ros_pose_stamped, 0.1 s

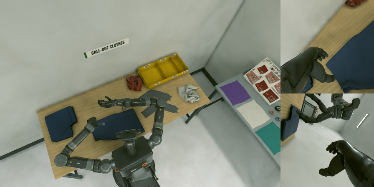R 566 34 319, 89 45 -10, -41 88 24, 70, tips 15 4 125, 21 89 125, 4 89 125, -13 90 122, -28 91 109. L 442 178 161, -9 2 -100, -97 24 9, 70, tips 15 -5 125, 21 -89 125, 4 -90 125, -12 -90 122, -28 -91 108. Base. Camera -162 100 1736, 40 -25 -88, -46 -89 4
right_pose: {position: {x: 0.5661, y: 0.0339, z: 0.3192}, orientation: {x: -0.082, y: 0.737, z: 0.233, w: 0.629}}
right_gripper: {position: 0.0699}
right_thumb: {thumb_x: 0.0150, thumb_y: 0.0043, thumb_z: 0.1247}
right_index: {index_x: 0.0209, index_y: 0.0890, index_z: 0.1254}
right_middle: {middle_x: 0.0040, middle_y: 0.0893, middle_z: 0.1254}
right_ring: {ring_x: -0.0127, ring_y: 0.0901, ring_z: 0.1220}
right_little: {little_x: -0.0277, little_y: 0.0911, little_z: 0.1086}
left_pose: {position: {x: 0.4420, y: 0.1781, z: 0.1614}, orientation: {x: 0.614, y: -0.788, z: -0.037, w: 0.027}}
left_gripper: {position: 0.0698}
left_thumb: {thumb_x: 0.0150, thumb_y: -0.0046, thumb_z: 0.1247}
left_index: {index_x: 0.0209, index_y: -0.0890, index_z: 0.1254}
left_middle: {middle_x: 0.0040, middle_y: -0.0898, middle_z: 0.1251}
left_ring: {ring_x: -0.0123, ring_y: -0.0900, ring_z: 0.1217}
left_little: {little_x: -0.0275, little_y: -0.0914, little_z: 0.1084}
base: {forward: 0.0000, left: 0.0000, turn_left: 0.000}

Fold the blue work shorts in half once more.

right_pose: {position: {x: 0.5749, y: 0.0192, z: 0.2836}, orientation: {x: 0.033, y: 0.845, z: 0.208, w: 0.492}}
right_gripper: {position: 0.0703}
right_thumb: {thumb_x: 0.0151, thumb_y: 0.0044, thumb_z: 0.1247}
right_index: {index_x: 0.0214, index_y: 0.0892, index_z: 0.1254}
right_ring: {ring_x: -0.0127, ring_y: 0.0900, ring_z: 0.1220}
right_little: {little_x: -0.0279, little_y: 0.0929, little_z: 0.1082}
left_pose: {position: {x: 0.4420, y: 0.1781, z: 0.1615}, orientation: {x: 0.614, y: -0.788, z: -0.037, w: 0.028}}
left_gripper: {position: 0.0693}
left_thumb: {thumb_x: 0.0152, thumb_y: -0.0045, thumb_z: 0.1248}
left_index: {index_x: 0.0209, index_y: -0.0889, index_z: 0.1256}
left_middle: {middle_x: 0.0039, middle_y: -0.0896, middle_z: 0.1251}
left_ring: {ring_x: -0.0124, ring_y: -0.0899, ring_z: 0.1217}
left_little: {little_x: -0.0280, little_y: -0.0914, little_z: 0.1080}
